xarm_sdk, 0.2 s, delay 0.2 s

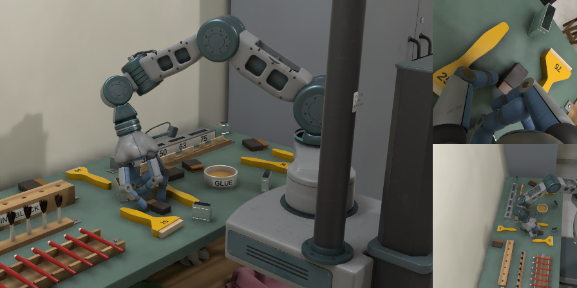R 444 109 22, -43 0 -91, 0 100 0, 38, tips 0 -28 157, -15 0 128, 0 28 158, 23 0 97. Base. Camera -534 1012 615, 62 -72 -33, -75 -66 2
arm.set_servo_cartesian([443.7, 108.6, 22.1, -179.8, -25.2, -179.9])
arm.set_gripper_position(199)
arm.move_thumb(0.0, -28.3, 157.3)
arm.move_index(-14.9, 0.0, 128.4)
arm.move_middle(0.0, 28.3, 157.6)
arm.move_ring(22.9, 0.0, 96.8)
base.move(0.0, 0.0, 0.0)

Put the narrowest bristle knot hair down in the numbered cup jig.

arm.set_servo_cartesian([444.1, 109.0, 21.4, -179.8, -25.0, -179.9])
arm.set_gripper_position(116)
arm.move_thumb(0.0, -20.3, 157.4)
arm.move_index(-18.4, 0.0, 125.0)
arm.move_middle(0.0, 20.3, 158.6)
arm.move_ring(23.6, 0.0, 98.5)
